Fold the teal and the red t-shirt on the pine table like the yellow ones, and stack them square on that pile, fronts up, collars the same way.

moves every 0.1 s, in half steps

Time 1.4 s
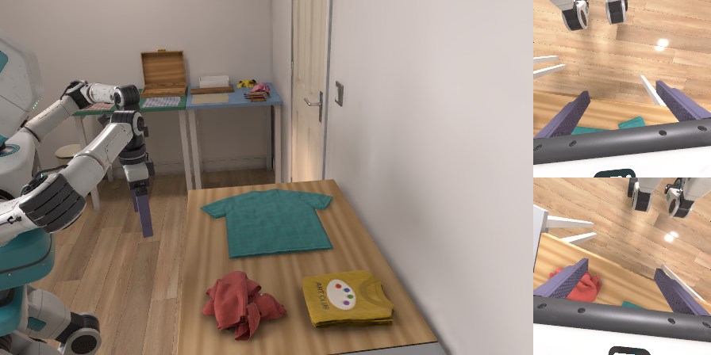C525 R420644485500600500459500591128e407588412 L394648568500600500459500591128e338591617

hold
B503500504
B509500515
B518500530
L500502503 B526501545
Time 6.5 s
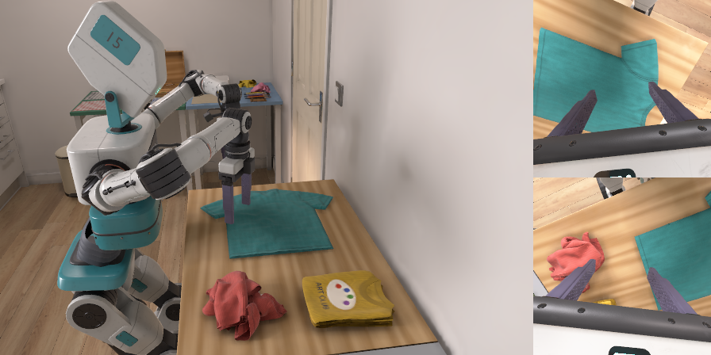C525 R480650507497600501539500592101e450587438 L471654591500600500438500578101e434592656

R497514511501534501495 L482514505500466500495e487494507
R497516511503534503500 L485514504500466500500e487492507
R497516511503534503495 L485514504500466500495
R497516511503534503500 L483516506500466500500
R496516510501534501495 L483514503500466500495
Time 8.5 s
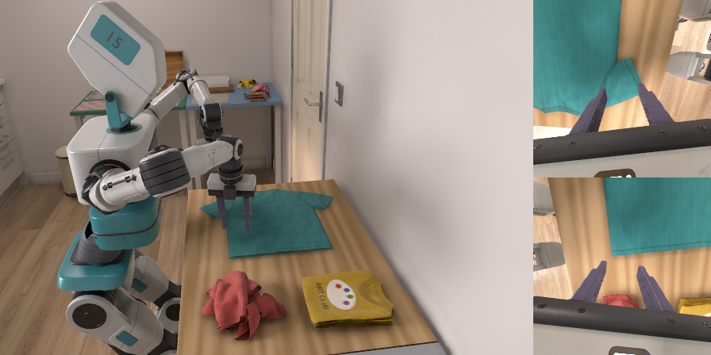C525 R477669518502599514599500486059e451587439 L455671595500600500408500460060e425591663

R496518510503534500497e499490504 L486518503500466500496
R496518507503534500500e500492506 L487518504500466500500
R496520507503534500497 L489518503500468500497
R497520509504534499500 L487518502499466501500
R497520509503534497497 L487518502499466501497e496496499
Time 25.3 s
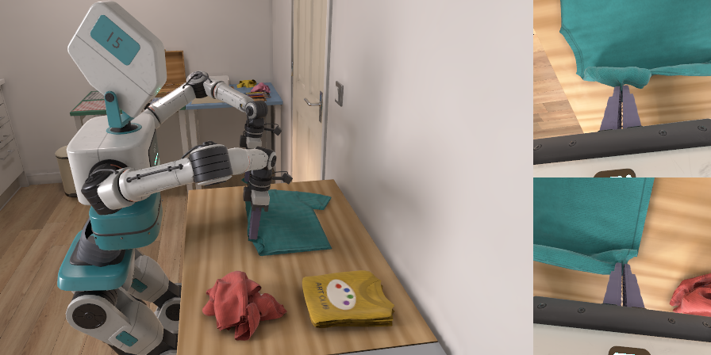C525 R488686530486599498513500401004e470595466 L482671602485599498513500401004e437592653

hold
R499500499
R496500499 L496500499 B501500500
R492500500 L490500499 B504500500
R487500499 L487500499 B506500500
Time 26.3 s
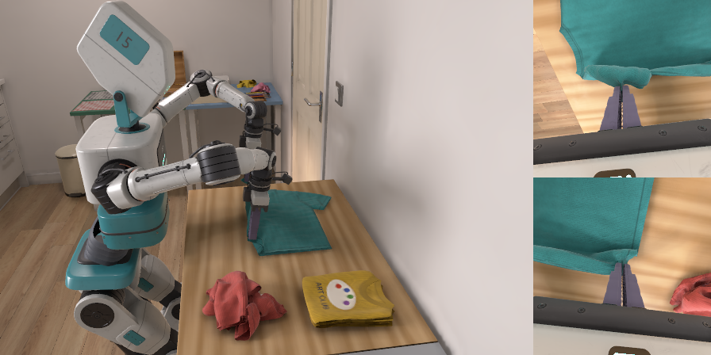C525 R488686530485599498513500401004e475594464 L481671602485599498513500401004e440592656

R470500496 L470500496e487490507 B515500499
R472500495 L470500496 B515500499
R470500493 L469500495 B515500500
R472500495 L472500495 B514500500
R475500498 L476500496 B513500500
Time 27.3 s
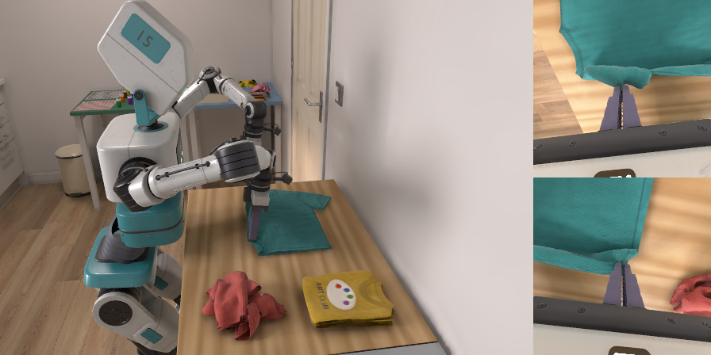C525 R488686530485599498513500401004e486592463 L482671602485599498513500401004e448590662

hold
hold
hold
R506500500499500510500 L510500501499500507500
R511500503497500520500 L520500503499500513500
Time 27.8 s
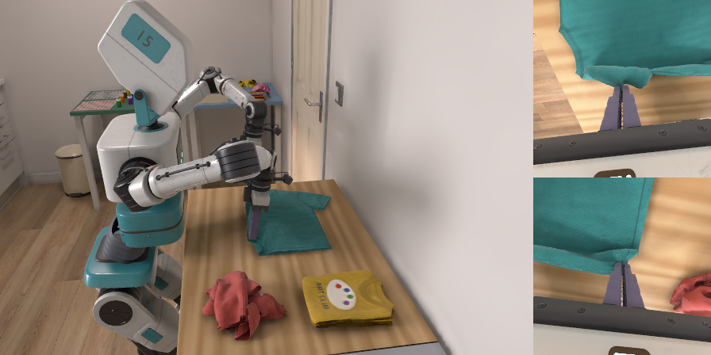C525 R488686530482598498513500401004e486593463 L482671602483599498513500401004e449590662

R516500504496500524500 L525502502497500517500
R514500503495500526500 L527504501496500518500
R517500503496500527500 L531506502496500518500
R517500503496500527500 L533508504499500518500
R517500503496500527500 L534508505499500518500
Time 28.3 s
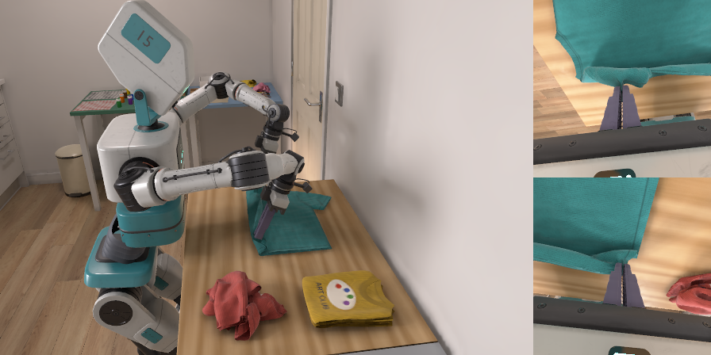C525 R492686531458591495512500401004e491601470 L490672602466594495513500401004e458595655

R517500503496500527500 L534510505497500517500
R517502503496500527500 L535514504497500514500
R514502503496500524500 L535516504499500513500
R513504501496500521500 L534520505500500511500
R513508501497500520500 L534526505500500508500
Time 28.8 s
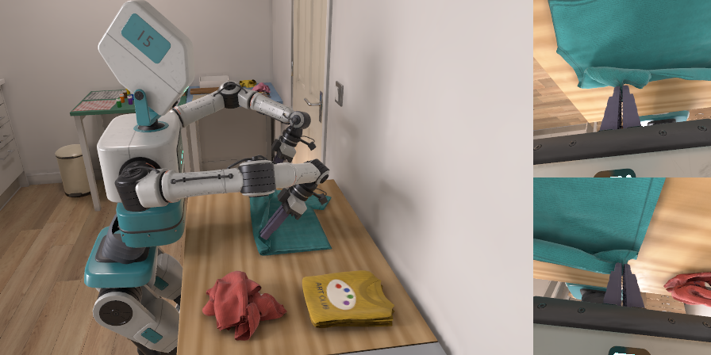C525 R497687532438578492512500401004e495611480 L500676603453588494513500401004e468602645

R513512501496500518500 L531532505499502507500
R511512503497500517500 L530534504499502507500
R510512501497500514500 L528536505500500506500
R510514501497500511500 L527534504501500504500
R507512501499500510500 L523532502500500503500
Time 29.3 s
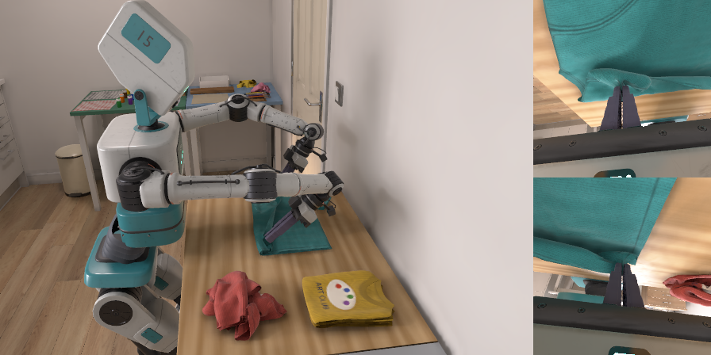C525 R500690532426567491512500401004e496621491 L508685604447584493512500401004e474612634

R504510501499500507500 L517528503
R503506500 L510518501500500500500
hold
hold
hold
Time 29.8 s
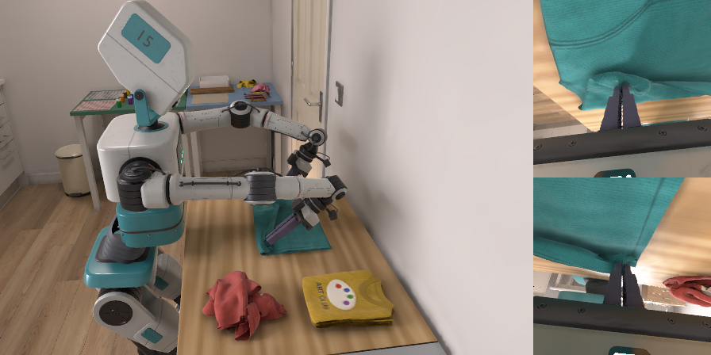C525 R500691532424565491512500401004e496624494 L510689604446584493512500401004e476616630

hold
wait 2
R497500500500500503500 L494498500499500504500
R494500500 L490496499500500508500
R493500499500498503500 L484494496499500510500
R493498499500500506500 L482492496497500511500
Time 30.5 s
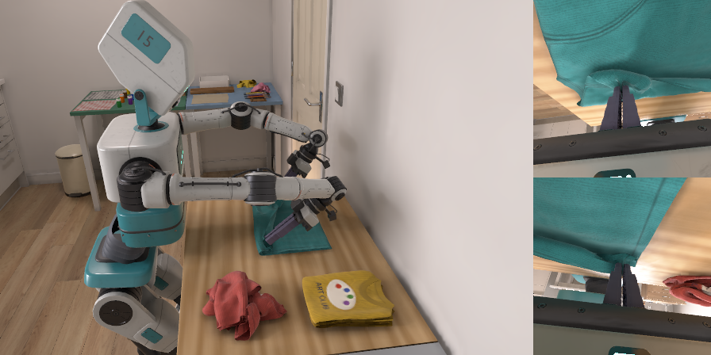C525 R499691532423563490513500401004e496624494 L507688604442581493512500401004e476617629

R490498499500500506500 L480490497497500514500
R490500499500500506500 L480490497499500516500
R490500499499500504500 L477490495499500516500
R487498499497500506500e500500500 L476490496499500516500e504502490
R487498499499498507500 L474490495499500516500e504488482
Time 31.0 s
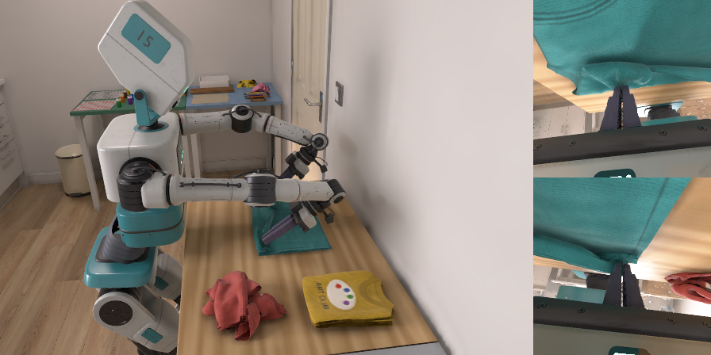C525 R496691532420559490513500401004e496625493 L501685603431571491513500401004e477619627

R490498499500500506500 L476490496497500514500e507480476
R490500499500500506500 L476490496496502516500e505480469
R490498499500500506500 L480490497497500514500e505480463
R492498500499500504500 L486492497500498508500e502482477
R492500500499500504500 L490498499500498506500
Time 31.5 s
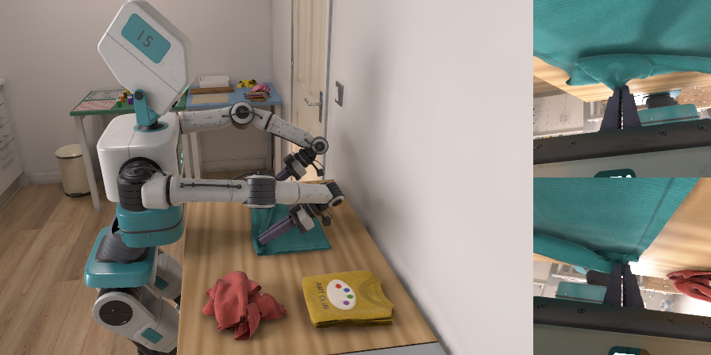C525 R494690531417555489513500401004e496627494 L496683602423563490513500401004e478614620

R494498500 L494498500
hold
hold
hold
R497500500 L492490500500500497500
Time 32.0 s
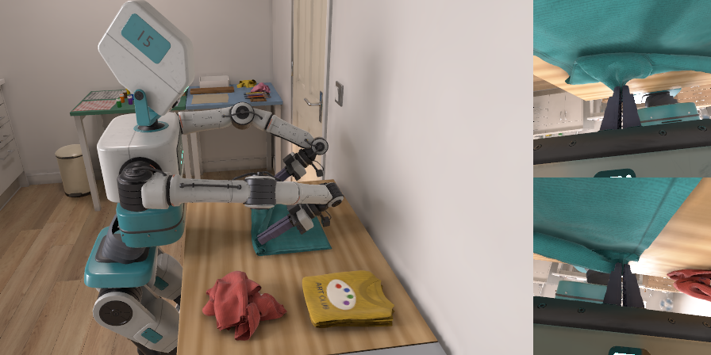C525 R493690531416554489513500401004e496627493 L495682602423562490513500401004e478614620

R494498500500500497500 L483480497e488460530
R493498499 L479472496501500496500e484458540
R493498499501500496500 L476472496501502496500e479462544
R490498499 L473470496500500494500e480464547
R490496499501500496500 L470470496500500494500e477468547
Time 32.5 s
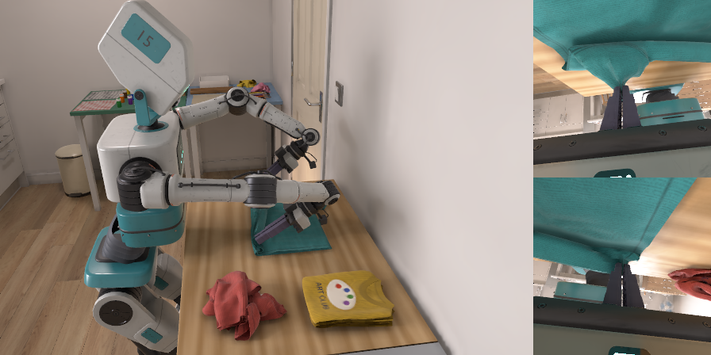C525 R491690531418556489513500401004e496624490 L489675601426566491513500401004e474603630

R489496497501500496500 L467472496501500496500e475474546
R489496497501500496500 L467476496501500496500e477480541
R489498497500502497500 L466482495500500497500e477482536
R490498499501502496500 L463488495500500497500
R490496499501500496500 L463492495500500497500
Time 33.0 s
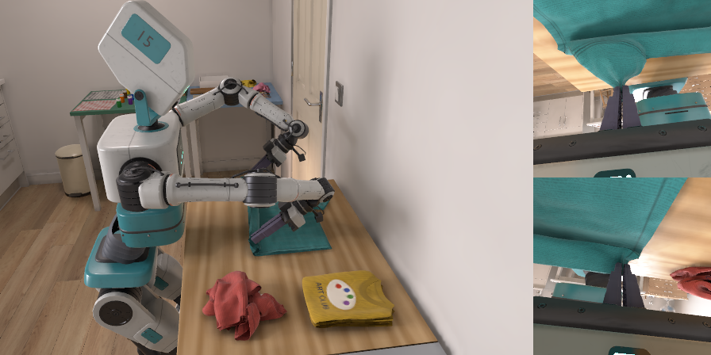C525 R488689531421560491512501401004e496621485 L479670600428569491512500401004e468597641

R490496499500500494500 L463492495
R489498500 L465494496499500499500
R490498499500500497500 L465496496500500497500
R491498497501500496500 L466496495
R491496497 L469496495
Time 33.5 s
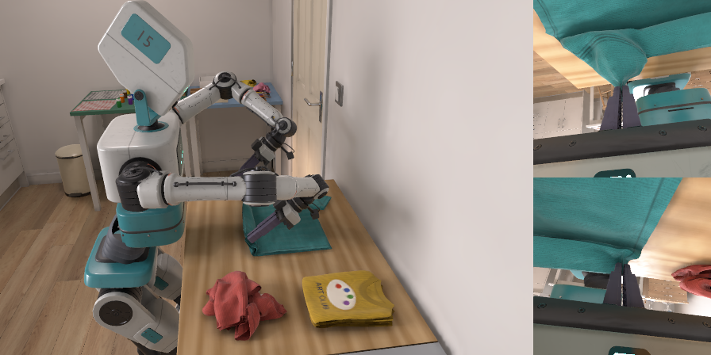C525 R485688530423563491512500401004e496618481 L470669599430571492512500401004e462592647

R492498500500500497500 L473498496500500500500
R494498500500500497500 L477500498
L486500497
R499500499
L500500500
hold
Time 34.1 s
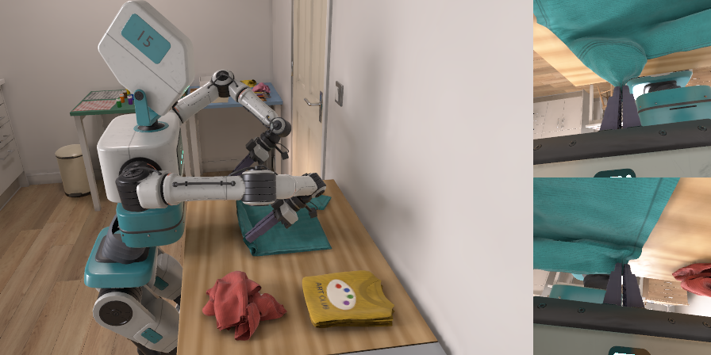C525 R484688530424564491512500401004e495616479 L466668599430571491512500401004e460591649

hold
R503502500 L510502501
R504502501499500501500 L521504504
R507504501500500503500 L527508504500500503500
R507504501500500503500 L530510504e519510480
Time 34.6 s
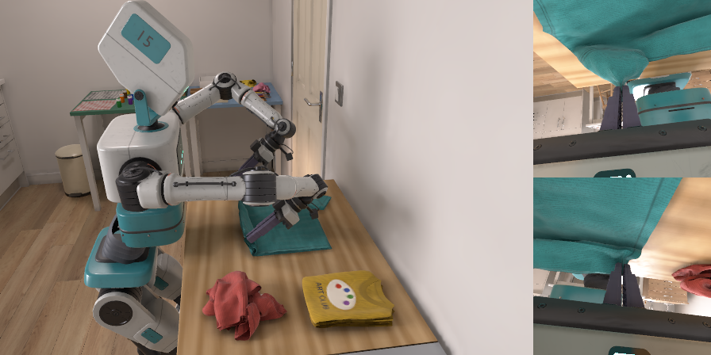C525 R485688530423563491512500401004e496617480 L470670599429570491512500401004e462593648

R508504500500500503500 L533512504500500503500
R508504500 L534514505500500503500
R510506501499500504500 L534518505
R511504503 L535520504499500501500
R510504501500500503500 L537522505
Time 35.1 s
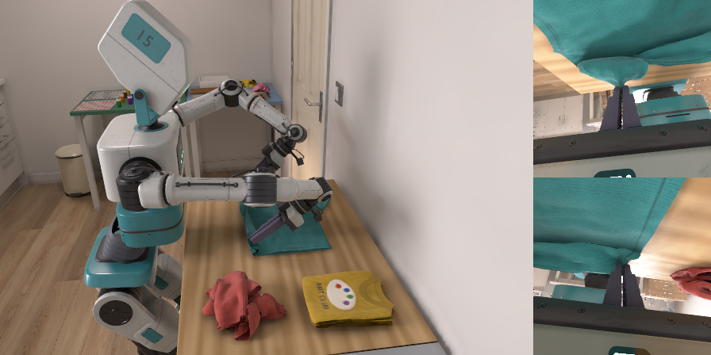C525 R488689531421561490512500401004e496620484 L480674600427568490513499401004e468598642

R510504501500500503500 L535522506500500503500
R509506503 L534526505
R509506503499500504500 L531528505
R508504500 L530528504
R508502500 L527528504500500500500
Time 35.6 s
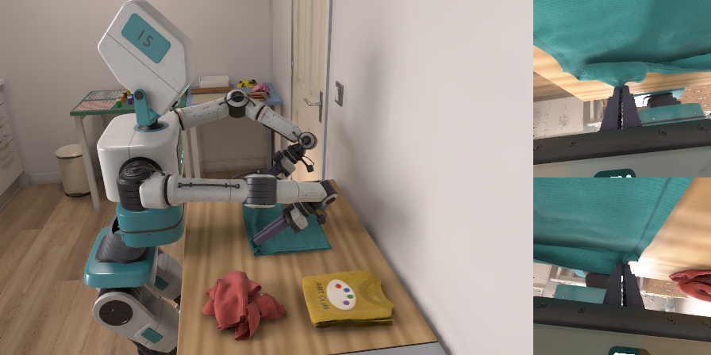C525 R490691531419558490512500401004e496623487 L489681601426567491513500401004e473607635

R507504501499498501500 L523526502
R506504500 L518522504
R503502500 L511514503
hold
hold
hold
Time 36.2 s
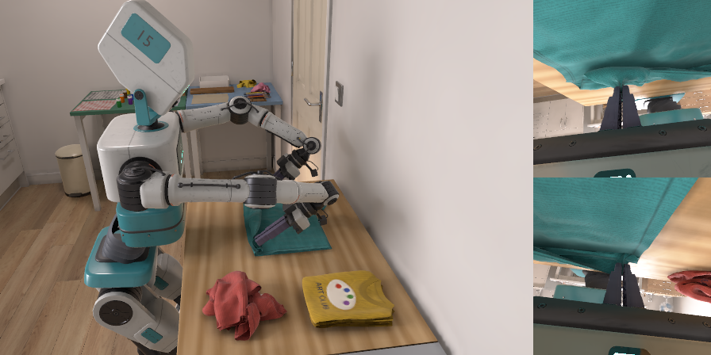C525 R491691531419558489513499401004e496624489 L492685602426567491512500401004e475612632

R500500500501502501510 L500498500500500500510
R501500501501502501511 L501498499500500500511
hold
R501500501501500499514 L501500499501500499514
R503500500 L503500500
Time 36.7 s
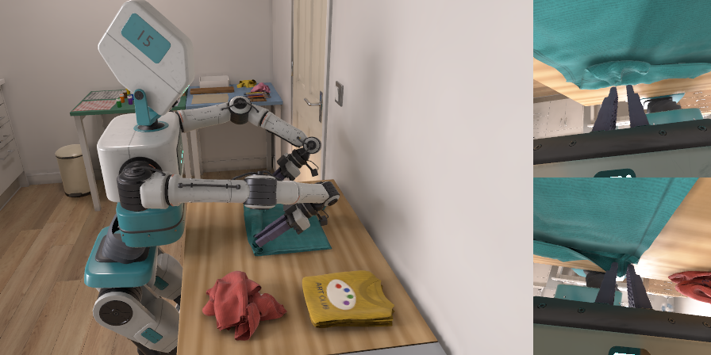C525 R491691531419558490512500401018e496625489 L492685602427567491513500401018e475612631

R503498500500500497500 L504500501500500497500
R506500500500500497500 L507502501500500497500
R510500501501500496500 L511502503501500496500
R514502503501500493500 L518502501501500493500
R517500503500500492500 L523502502501500490503
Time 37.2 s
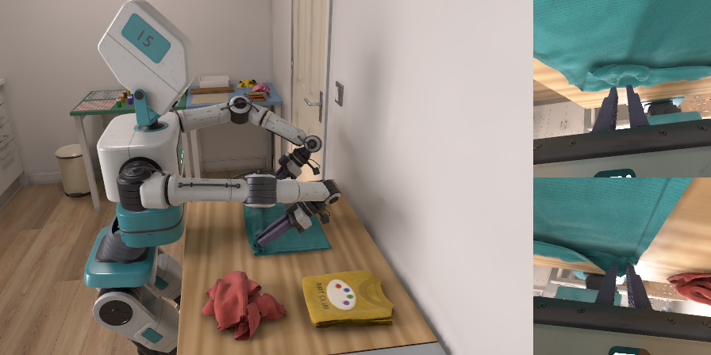C525 R494691531421561491512501401018e496623489 L495685602430570491513500401018e476612631

R520500503500500492500 L527504504501500487500
R523502502501500490500 L531504505501500487500
R523502502503500489500 L533504504501500487500
R524502504503500489503 L530504504503500486500
R523500502503500489500 L530502504503500486500
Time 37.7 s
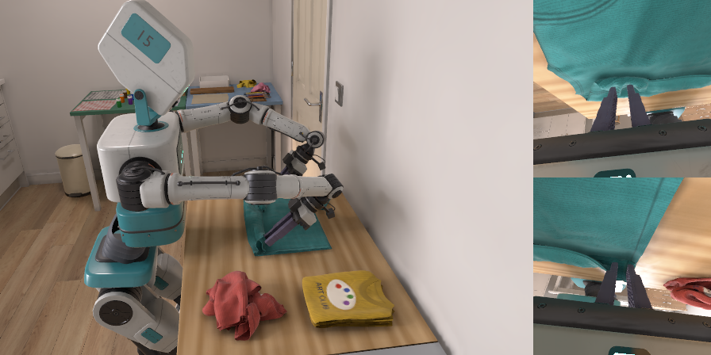C525 R500692532427568491512501401018e496621490 L503686603438578492513500401021e476611629

R521498504501500487500 L531498505503500486500
R521498504501500487500 L531498505501500484500
R521496504503500486504 L531498505503500483500
R523494502503500483500 L531500505503500483500
R523492502503500483500 L533498504504500482503
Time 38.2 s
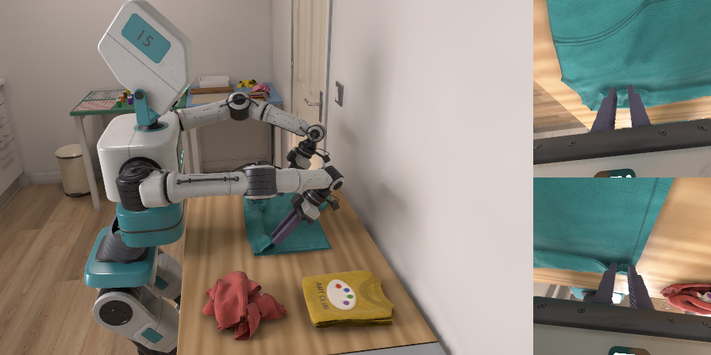C525 R506691533437577493512501401022e496617488 L511686604451587494513500401021e475608629

R524490504503500483500 L533498504503500480500
R525490502501500482500 L534498505503500480500e492492517
R524490504503500480500 L535496506503500480500
R524490504503500480503 L534496505503500480500
R514492503 L521496501501500487500
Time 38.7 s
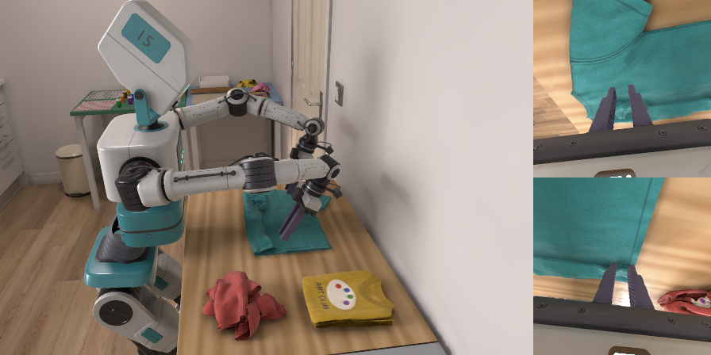C525 R512688534452587494513500401022e495610485 L521685605467594496513500401024e474604633

R506498500501500496500
hold
L500500500
hold
hold
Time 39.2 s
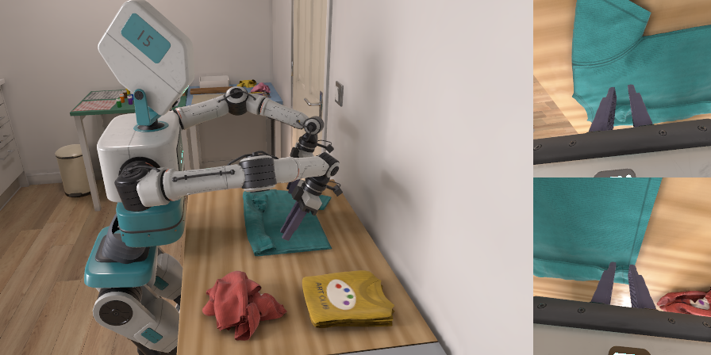C525 R513688534453588495513501401025e495609484 L522685606469595496512500401024e473604633

R504500501500500497500 L475500498503500491500
R510500501500500494500 L449498495503500483500
R513498501501500493500 L435494495501500479500
R516500501501500493503 L432496493503500480500e445466569
R518500501501500493500e497490503 L435498490503500480500e449480562
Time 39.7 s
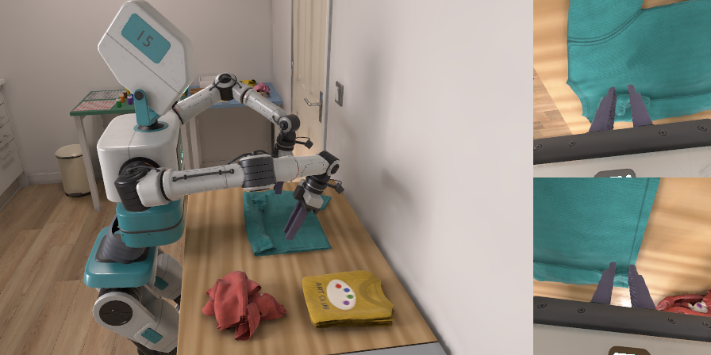C525 R516688534458591495513501401025e495608484 L507684604485599499513501401024e463594648

R518500501500500492504 L438498490503500480503e450476549
R518500501500500492500 L439498491501500482500
R520500500501500490500 L440500492503500483500
R520500500501502490500 L440504492503500483500e462488530
R520500500501502490503 L442506491503500483500e468504533
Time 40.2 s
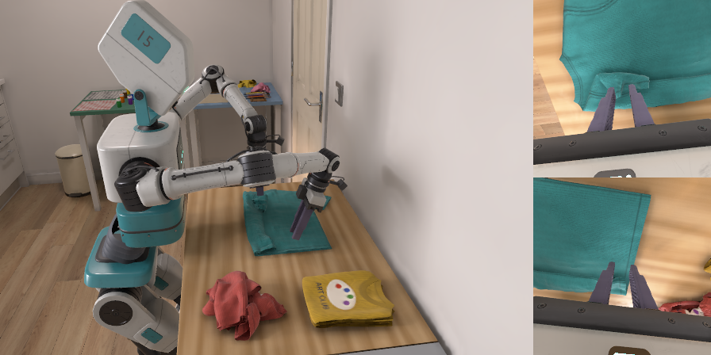C525 R521688534466594496512500401032e495606484 L491684602504600501513500401027e450588659

R521500501501500490500 L443512492503500480500
R521500501501498490500 L443516492503500480500e478504520
R521500501501500490500 L450518494503500483500e487508513
R520500503501500490500 L463522495503500489500e499518513
R521500501501500490500 L477522498501500493500e506522506
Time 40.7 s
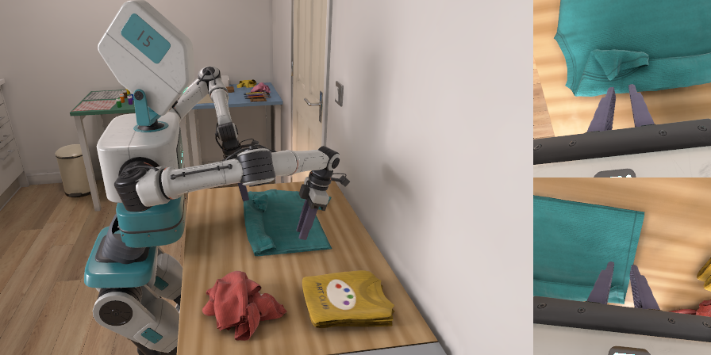C525 R527688534475597497512500401032e494605483 L479689601520598503513500401027e446591664

R521500501501500493503 L491520497
R520500500501500493500 L500522500
R518502501501500490504 L507524501e511522503
R518500501501500490500 L507520501e510524504
R518500501501500493500 L510514501e507514501
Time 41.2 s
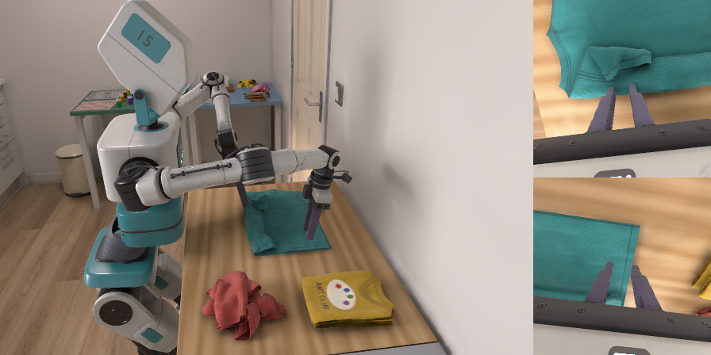C525 R532687535482598498512500401036e494604483 L479695601521598503513500401027e449596665

R518500501501500493500 L514508503
R516502501501500493500 L514506503500500500497
R516500501500500494500 L520502503499500501496
R516500501500500494500 L524500504500500503509
R513502501500500494500 L527500504500500503500
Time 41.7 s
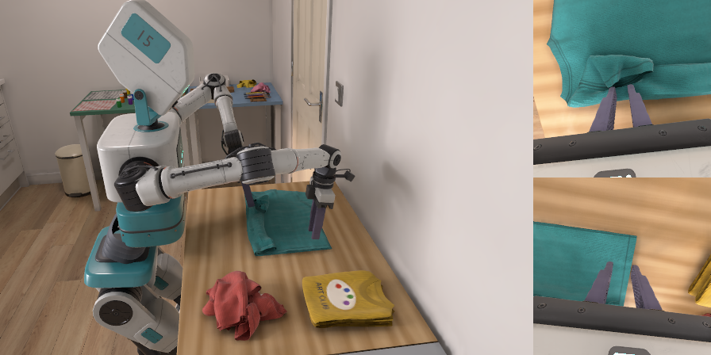C525 R537688535488599498512500401036e494604484 L485696601519598503513500401023e450597664

R514502500501500493500 L530502504500500503500
R514502500 L533502504500500503500
R513504501501500496500 L534502505500500503500
R511504503500500494500 L534500505499500504500
R513504501500500494500 L537500505
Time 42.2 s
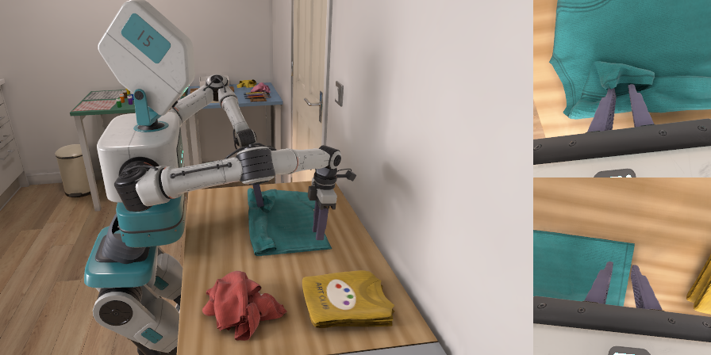C525 R540688535493600499512500401036e494604483 L494696602516599502513500401026e452598662

R513504501501500496500 L535500504500500503500e511498489
R511506500501500496500 L533500504499500504500e511498489
R510506498501500496500 L531500505499500504500
R508504500500500497500 L531500505500500503500
R509506503500500497500 L533500507500500503500
